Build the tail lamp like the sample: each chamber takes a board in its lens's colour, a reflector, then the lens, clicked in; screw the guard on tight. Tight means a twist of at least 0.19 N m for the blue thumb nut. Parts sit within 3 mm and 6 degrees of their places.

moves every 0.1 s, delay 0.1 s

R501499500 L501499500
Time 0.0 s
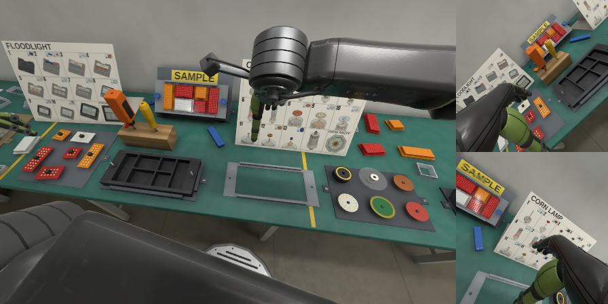C555 R523580331500600500530500595096t515488623i521606624m504606625r487607622l472604602e590533290 L378580309500600501469501405096t515512623i521394624m504394625r487393622l472396602e382582233 E518554

R501502500 L501502500
R501509499e499509501 L501509499e500510500
R501518499e499518501 L501516499e500518500
R501522499e499522501 L501520499e500522500
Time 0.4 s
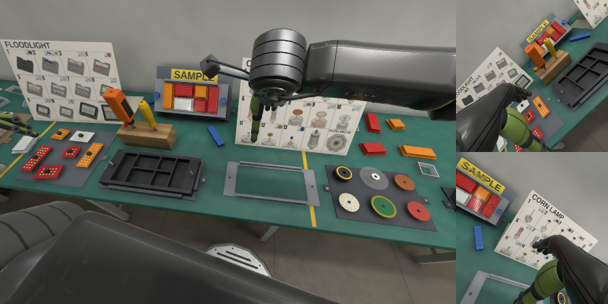C555 R522581331500600500530500595096t515488623i521606624m504606625r487607622l472604602e590532290 L378581308500600501469501405096t515512623i521394624m504394625r487393622l472396602e382581233 E518554

R501520500e499520500 L501519500e500520500
R501515500e499518500 L501515500e499518501
R501507500 L501507500
hold
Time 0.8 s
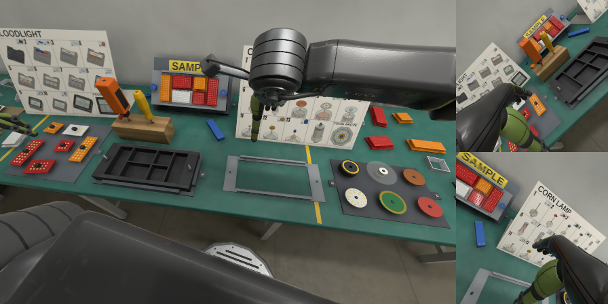C555 R523580331500600499530500595096t515488623i521606624m504606625r487607622l472604602e590533290 L378580309500600501469501405096t515512623i521394624m504394625r487393622l472396602e382582233 E518554

hold
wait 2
E499500
E484494
E456483
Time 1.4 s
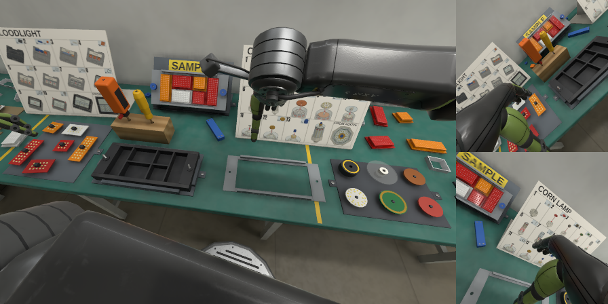C555 R522581331500600500530500595096t515488623i521606624m504606625r487607622l472604602e590534290 L378580308500600501469501405096t515512623i521394624m504394625r487393622l472396602e382582233 E518554

E422470
E394460
E380455
E384456
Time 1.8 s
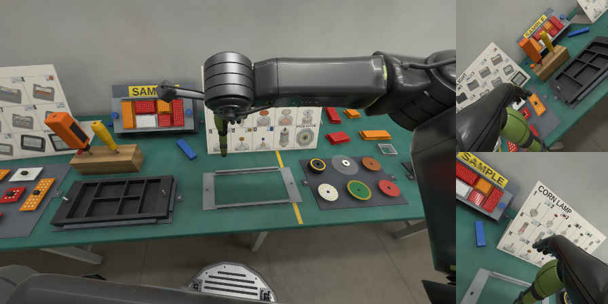C549 R495583332501600500504500600096t515488623i521606624m504606625r487607622l472604602e571536310 L362582271500600501496501400096t515512623i521394624m504394625r487393622l472396602e386584200 E502548

E405464
E439477
hold
hold
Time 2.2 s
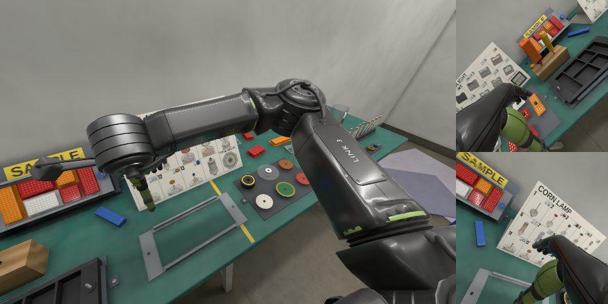C539 R453586318501600500461500592096t515488623i521606624m504606625r487607622l472604602e531539330 L358585206499600500539501408096t515512623i521394624m504394625r487393622l472396602e411588152 E477539

hold
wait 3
E501500
E513500
E535499
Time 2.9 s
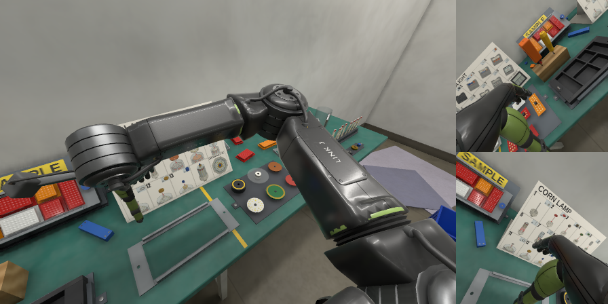C538 R449586316501600500457500590096t515488623i521606624m504606625r487607622l472604602e527539331 L359586200499600500543501410096t515512623i521394624m504394625r487393622l472396602e414588148 E475538

E565498
E596497
E624496
E644495
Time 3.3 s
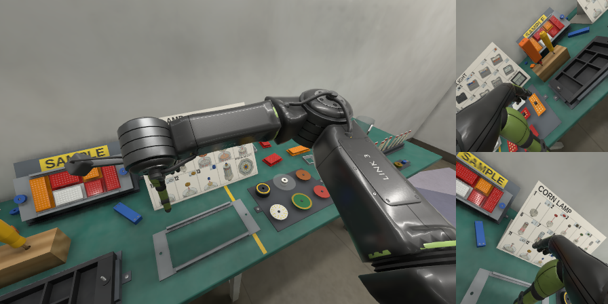C538 R470586325501600500479500598096t515488623i521606624m504606625r487607622l472604602e550539323 L356586233499600501521501402096t515512623i521394624m504394625r487393622l472396602e397588170 E488538

E656495
E659494
E654495
E639495
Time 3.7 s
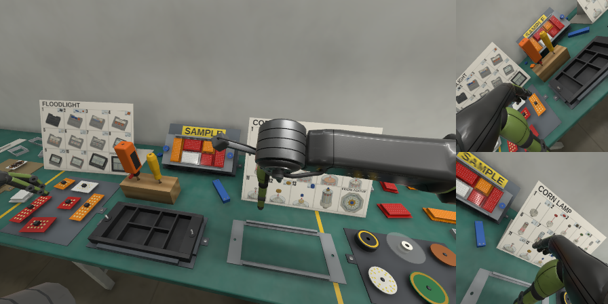C537 R535587325500600500542500591096t515488623i521606624m504606625r487607622l472604602e597540275 L389586321500600501458501409096t515512623i521394624m504394625r487393622l472396602e383588245 E525536

R501499499 E617496
E588497
E554498
hold
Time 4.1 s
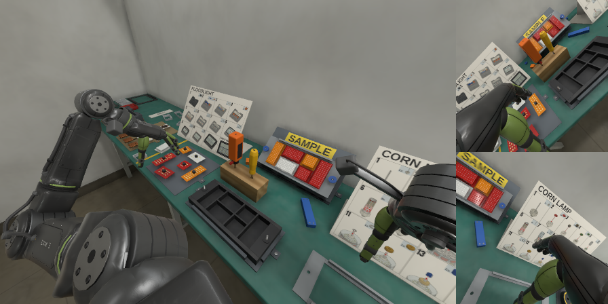C536 R580587294500600499583500556096t515488623i521606624m504606625r487607622l472604602e607540219 L453587366500600501417501445096t515512623i521394624m504394625r487393622l472396602e409589305 E557535

hold
hold
hold
hold
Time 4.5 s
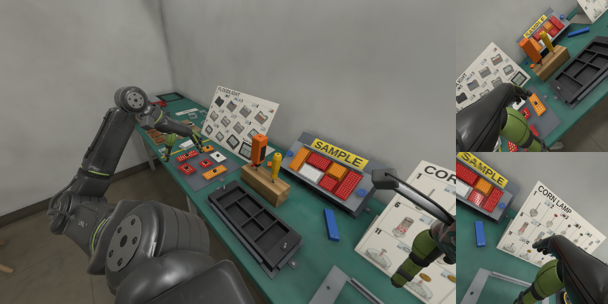C535 R586587287500600499588500548096t515488623i521606624m504606625r487607622l472604602e606540210 L465587370500600501412501453096t515512623i521394624m504394625r487393622l472396602e416589313 E562535

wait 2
E487504
E461510
E426519
E395527
E374533
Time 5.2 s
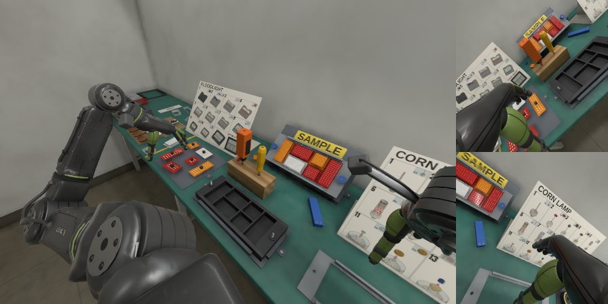C537 R577586297500600499581500559096t515488623i521606624m504606625r487607622l472604602e607539224 L447586364500600501419501441096t515512623i521394624m504394625r487393622l472396602e406588301 E554537

E370534
E381531
E408524
E444515
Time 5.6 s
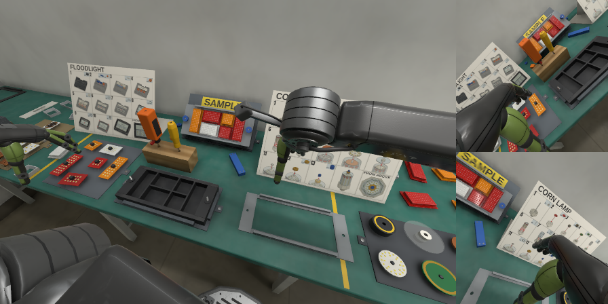C545 R532583327500600500539500592096t515488623i521606624m504606625r487607622l472604602e595537280 L385583318500600501461501408096t515512623i521394624m504394625r487393622l472396602e382585242 E523545

hold
hold
hold
hold
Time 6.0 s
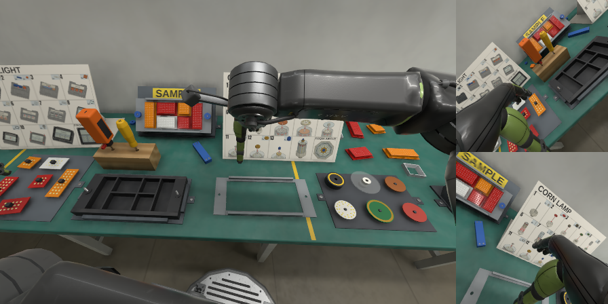C548 R513582332500600500521500598096t515488623i521606624m504606625r487607622l472604602e584536297 L371582295500600501479501402096t515512623i521394624m504394625r487393622l472396602e382584220 E512548

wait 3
R500500499499500501500
R499502498498501503500
R497505495496501506500e501504500
R493508492493502510500e504503499
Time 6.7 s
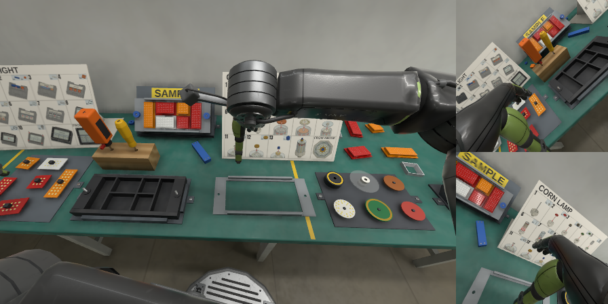C548 R512583331499600498521502598096t515488623i521606624m504606625r487607622l472604602e584536297 L371582294500600501479501402096t515512623i521394624m504394625r487393622l472396602e382584220 E512548

R491509490491503513500e505505499
R488509487488504516500e507507499
R485509483485506519500e510508498
R482507481483508522500e512509497
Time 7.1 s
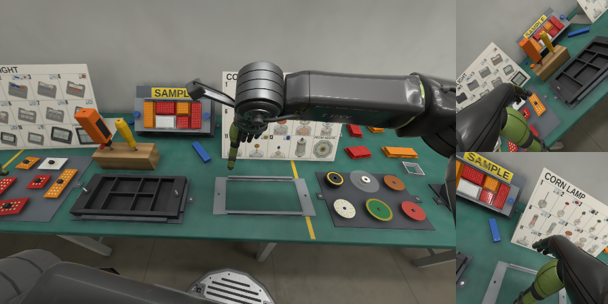C548 R507587326480597485523519595096t515488623i521606624m504606625r487607622l472604602e587538297 L371582294500600501479501402096t515512623i521394624m504394625r487393622l472396602e382584220 E512548

R480503479480510525500e512513497
R478497479477512528500e514515496
R478492480474515529500e514513495
R478485482470518531500e515516494
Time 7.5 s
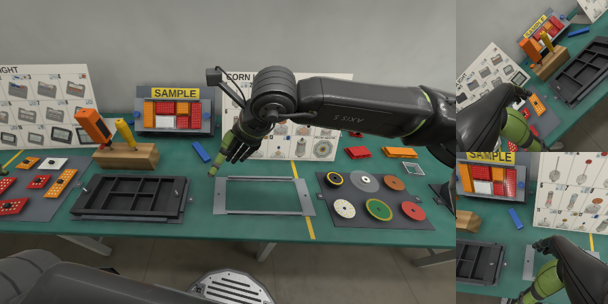C548 R496587316444575465523555581096t515488623i521606624m504606625r487607622l472604602e592543295 L371582294500600501479501402096t515512623i521394624m504394625r487393622l472396602e382584220 E512548

R479476486467521532500e516517493
R483468494463524533500e518518491
R489463504459526534500e518518489
R497460515456528535500e519519488
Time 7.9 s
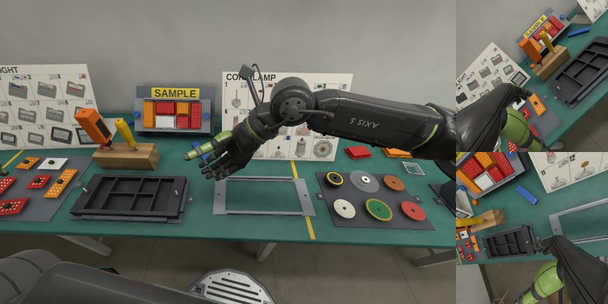C548 R485576310409521465507592538096t515488623i521606624m504606625r487607622l472604602e599550292 L371582294500600501479501402096t515512623i521394624m504394625r487393622l472396602e382584220 E512548

R506458526454530534500e520519486
R516460537451531535500e519521485
R527463545450530535500e517517485
R538470551450530536500e518516483
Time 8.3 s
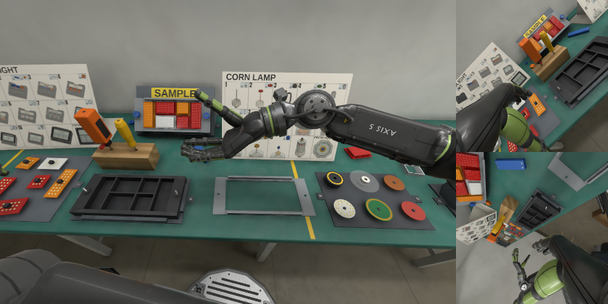C548 R486556322408463516461589478096t515488623i521606624m504606625r487607622l472604602e607558286 L371582294500600501479501402096t515512623i521394624m504394625r487393622l472396602e382584220 E512548

R547476554451530536500
R553482551453528536500
R556488546456526535500
R557492538459525534500e511507487
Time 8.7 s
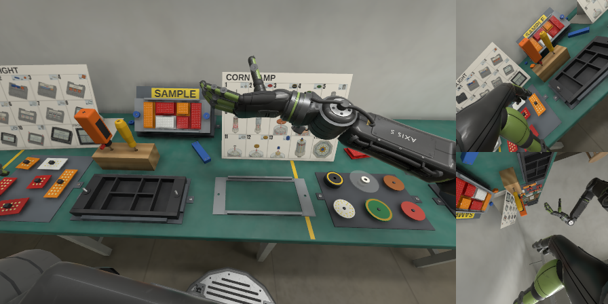C548 R506546347452462579412528461096t515488623i521606624m504606625r487607622l472604602e614564280 L371582294500600501479501402096t515512623i521394624m504394625r487393622l472396602e382584220 E512548

R557495530461524534500e508507489
R553500521463522532500e509505489
R548503511466519529500e508501490
R543508503467517526500e508502490
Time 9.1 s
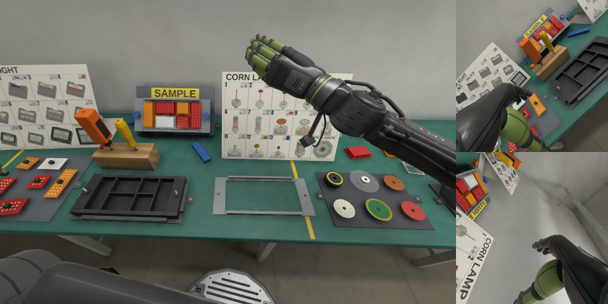C548 R531545362495505600406467497096t515488623i521606624m504606625r487607622l472604602e618565274 L370582294500600501479501402096t515512623i521394624m504394625r487393622l472396602e382584220 E512548

R539513497468516524500e505502492
R535518491468515521500e505501492
R532522485469514518500e507501490
R528526480470512515500e506501490
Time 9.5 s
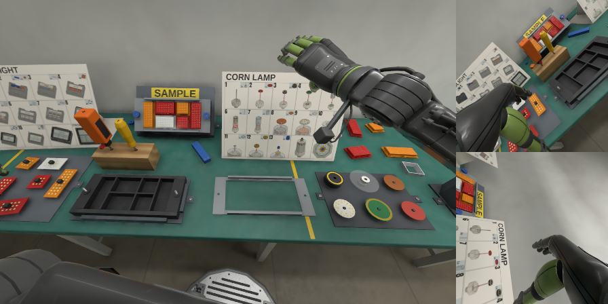C548 R549553361507553585427445541096t515488623i521606624m504606625r487607622l472604602e622566270 L370582294500600501479501402096t515512623i521394624m504394625r487393622l472396602e382584220 E512548

R527528476471511512500e506502489
R524527474472510510500e507501489
R522527472473509508500e507501489
R520524470475507506500e506501489
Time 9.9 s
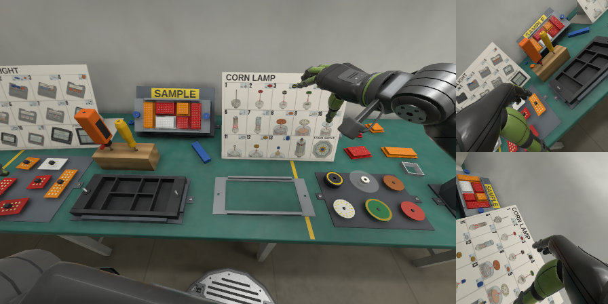C548 R560566350506585552447458574096t515488623i521606624m504606625r487607622l472604602e625567265 L370582294500600501479501402096t515512623i521394624m504394625r487393622l472396602e382584220 E512548

R517521470477506505500e505502490 L501498500
R515519472480505504500e504502491
R513515475483504503500e504501491
R511512478485503502500e504500492
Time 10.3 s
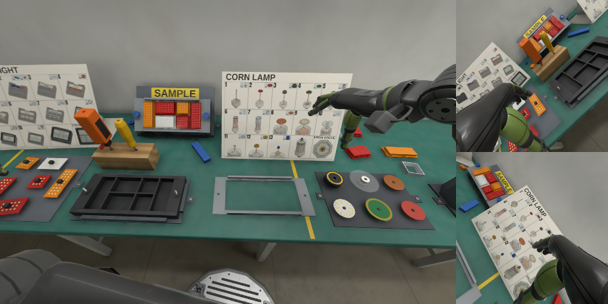C548 R567576336502598521457482589096t515488623i521606624m504606625r487607622l472604602e627568260 L370582294500600501479501402096t515512623i521394624m504394625r487393622l472396602e382584220 E512548

R508509482488502501500e502500496
R506506487491501501500
R504503492494501501500
R502500496
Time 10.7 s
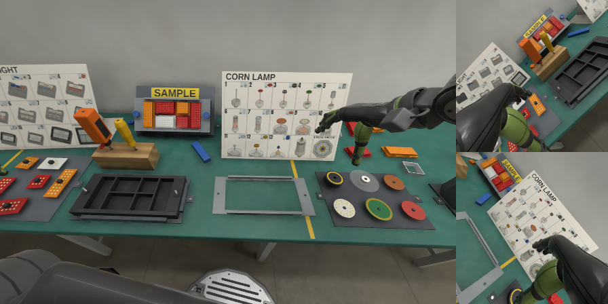C548 R570580327500600502460498592096t515488623i521606624m504606625r487607622l472604602e629568257 L370581294500600501479501402096t515512623i521394624m504394625r487393622l472396602e382584220 E512548

R501500499
hold
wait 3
R502499501
hold
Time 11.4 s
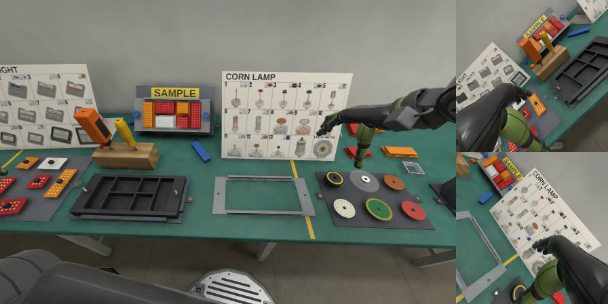C548 R571581326500600500461500592096t515488623i521606624m504606625r487607622l472604602e629567257 L370581294500600501479501402096t515512623i521394624m504394625r487393622l472396602e382584220 E512548

hold
R501500500
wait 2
B499502500
B498506500
B497512499
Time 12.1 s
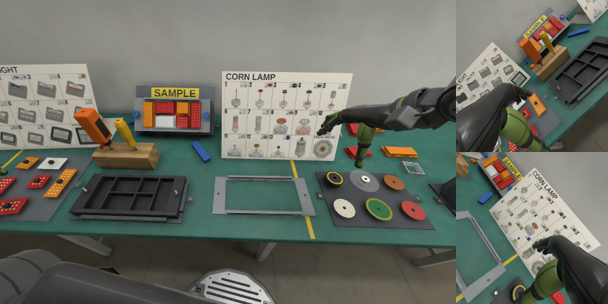C548 R571581326500600500461500592096t515488623i521606624m504606625r487607622l472604602e629567257 L370581294500600501479501402096t515512623i521394624m504394625r487393622l472396602e381584220 E512548

B497517499
B495521499
B494525499
B493529498
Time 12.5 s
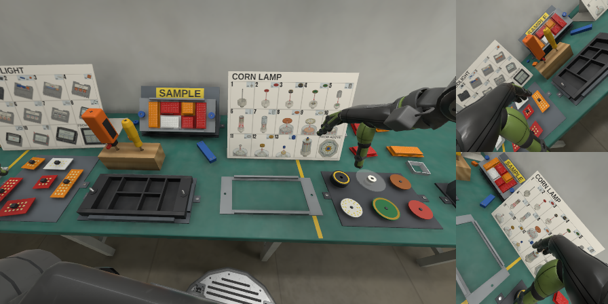C548 R571581326500600500461500592096t515488623i521606624m504606625r487607622l472604602e628567257 L370581294500600501479501402096t515512623i521394624m504394625r487393622l472396602e381584220 E512548

B492534498
B491538497
B490542497
B489546497
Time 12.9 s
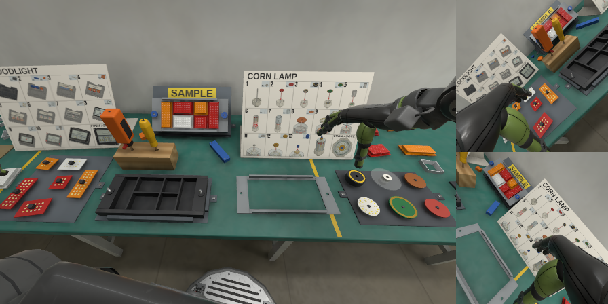C548 R571581326500600500461500592096t515488623i521606624m504606625r487607622l472604602e628567257 L370581294499600501479501402096t515512623i521394624m504394625r487393622l472396602e381584220 E512548

B488549498
B488551497
B487555497
B486558497
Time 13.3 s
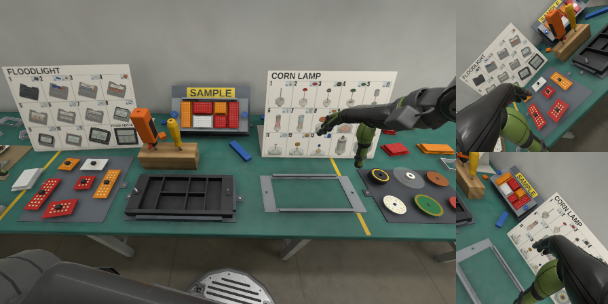C548 R571581326500600500461500592096t515488623i521606624m504606625r487607622l472604602e629567257 L370581294500600501479501402096t515512623i521394624m504394625r487393622l472396602e382584220 E512548

B486560497
B486562496
B485563496
B484565496
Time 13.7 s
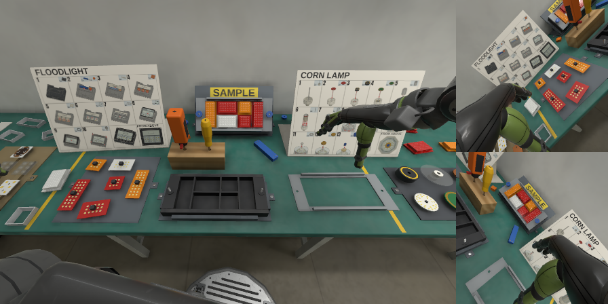C548 R571581326500600500461500592096t515488623i521606624m504606625r487607622l472604602e629567257 L370581294500600501479501402096t515512623i521394624m504394625r487393622l472396602e382584220 E512548

B484566496
B484568496
B484568496
B484568496
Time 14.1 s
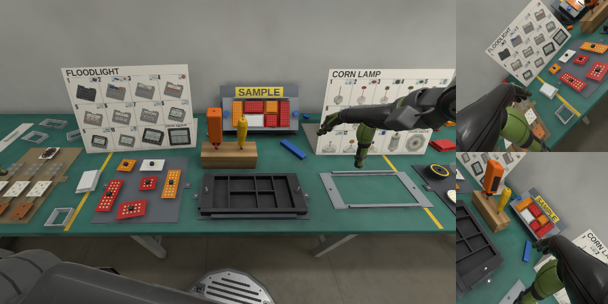C548 R571581326500600500461500592096t515488623i521606624m504606625r487607622l472604602e629567257 L370581294500600501479501402096t515512623i521394624m504394625r487393622l472396602e381584220 E512548

B484567496
B484567496
B485566496
B485565496
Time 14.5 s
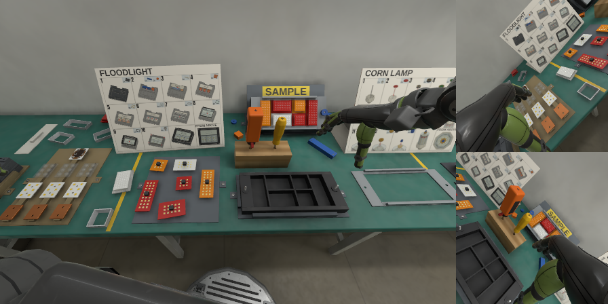C548 R571581326500600500461500592096t515488623i521606624m504606625r487607622l472604602e629567257 L370581294500600501479501402096t515512623i521394624m504394625r487393622l472396602e382584220 E512548

B485563496
B485562497
B486560497
B486558497
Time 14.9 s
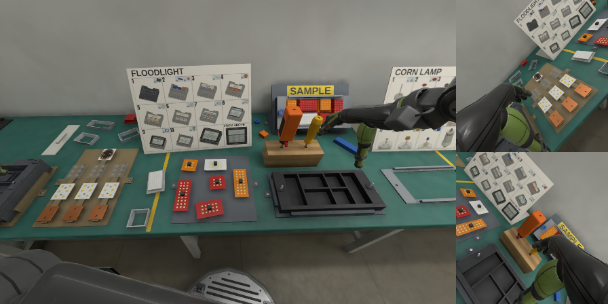C548 R571581326500600500461500592096t515488623i521606624m504606625r487607622l472604602e629567257 L370581294500600501479501402096t515512623i521394624m504394625r487393622l472396602e382584220 E512548

B487554496
B488551497
B489548497
B489545498
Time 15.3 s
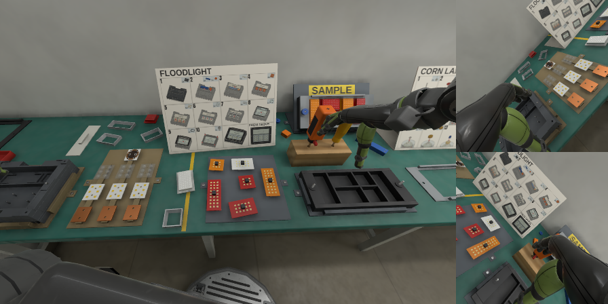C548 R571581326500600500461500592096t515488623i521606624m504606625r487607622l472604602e630567257 L371582294500600501479501402096t515512623i521394624m504394625r487393622l472396602e382584220 E512548

B490541498
B491536498
B492533498
B493529498
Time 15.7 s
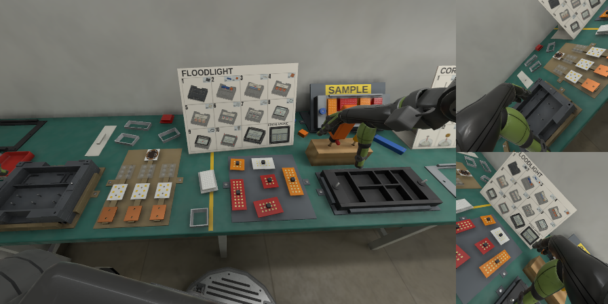C548 R571581326500600500461500592096t515488623i521606624m504606625r487607622l472604602e629567257 L371581294500600501479501402096t515512623i521394624m504394625r487393622l472396602e382584220 E512548

B495524498
B496520499
B496515499
B497510499
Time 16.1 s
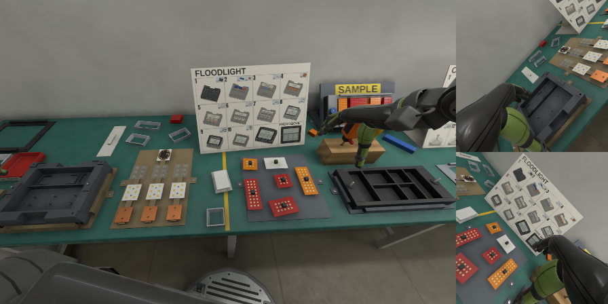C548 R571581326500600500461500592096t515488623i521606624m504606625r487607622l472604602e630567257 L371581294500600501479501402096t515512623i521394624m504394625r487393622l472396602e382584220 E512548

B499506500
hold
hold
hold
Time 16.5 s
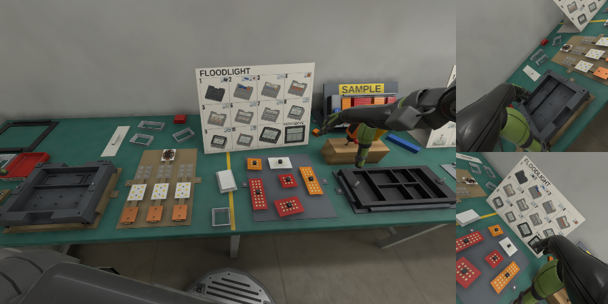C548 R571581326500600500461500592096t515488623i521606624m504606625r487607622l472604602e629567257 L371581294500600501479501402096t515512623i521394624m504394625r487393622l472396602e382584220 E512548

hold
hold
Rm500499500
Ri498500500m500488501r500493501l500499501
